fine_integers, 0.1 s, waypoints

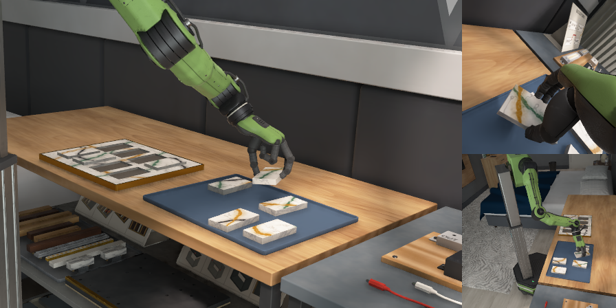R 278 -587 80, -1 -10 -99, -16 -98 10, 49, tips 15 15 124, 24 79 126, 7 80 125, -10 41 58. Base. Camera -1182 -758 518, 95 17 -26, 19 -98 5
27823,-58742,7968,30270,-2421,-98,4941,1474,1511,12434,2363,7944,12551,704,7960,12504,-980,4144,5750,0,0,0

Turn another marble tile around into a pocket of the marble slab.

27633,-59535,7855,30241,3293,10,3537,1888,5863,10913,2139,5564,12050,605,5660,11798,-979,4193,5647,49,0,-10
